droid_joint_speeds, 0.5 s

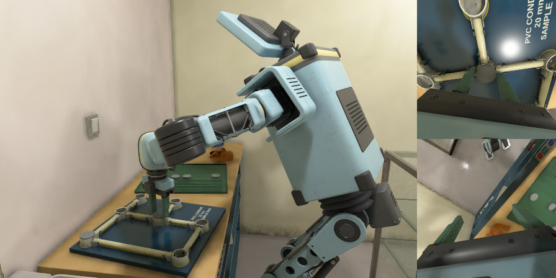R joints 109 73 -63 140 104 -104 84, 323 -299 1006, 0 0 -100, 27 96 0, 110. L joints 79 80 -76 117 -107 73 -56, 381 415 781, -1 1 -100, -100 9 1, 52. Torso joints 405. Base. Camera -297 1074 1249, 57 -79 -23, -82 -58 -2

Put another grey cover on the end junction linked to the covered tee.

[-0.01, 0.00, -0.01, 0.00, -0.01, 0.01, -0.01, 0.00, 0.14, -0.12, -0.02, 0.10, 0.01, 0.17, 0.19, 0.53, 0.003, 0.000, 0.000, 0.000]
